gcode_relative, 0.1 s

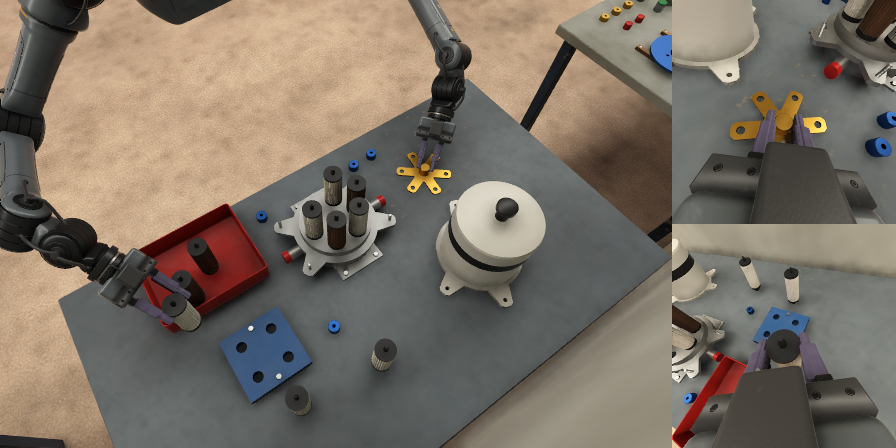R 523 -435 210, 74 36 -57, 43 -90 0, 42. L 516 266 30, 44 -69 -57, -84 -54 0, 25. Base. Camera 913 -360 994, -38 30 -88, 63 78 -1

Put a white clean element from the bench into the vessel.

T1 G91 G1 X-8.2 Y22.3 Z0.1 A-0.2 B0.1 C1.6 S32.6
T2 G91 G1 X0.0 Y0.0 Z0.0 A0.0 B0.0 C0.0 S0.0
